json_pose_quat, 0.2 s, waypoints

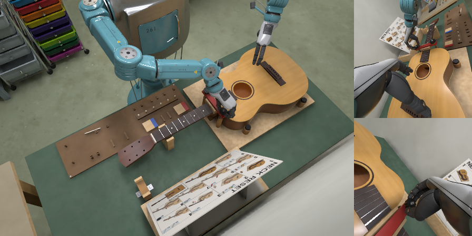R 595 40 159, 0 0 -100, 97 24 0, 22, tips 13 29 123, 24 64 124, 7 67 124. L 461 303 229, 0 0 -100, -71 71 0, 96, tips 15 12 123, 21 -106 124, 4 -106 125. Base. Camera 919 -389 1089, -38 24 -89, 52 85 0
{"right": {"position": [0.595, 0.040, 0.159], "rotation": [0.001, -0.616, -0.788, 0.000], "gripper": 0.022, "thumb": [0.013, 0.029, 0.123], "index": [0.024, 0.064, 0.124], "middle": [0.007, 0.067, 0.124]}, "left": {"position": [0.461, 0.303, 0.229], "rotation": [0.000, -0.383, 0.924, 0.001], "gripper": 0.096, "thumb": [0.015, 0.012, 0.123], "index": [0.021, -0.106, 0.124], "middle": [0.004, -0.106, 0.125]}, "base": [0.000, 0.000, 0.000]}

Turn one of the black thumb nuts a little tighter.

{"right": {"position": [0.596, 0.039, 0.160], "rotation": [0.000, -0.621, -0.784, 0.000], "gripper": 0.006, "thumb": [0.025, 0.054, 0.114], "index": [0.022, 0.057, 0.122], "middle": [0.006, 0.054, 0.119]}}
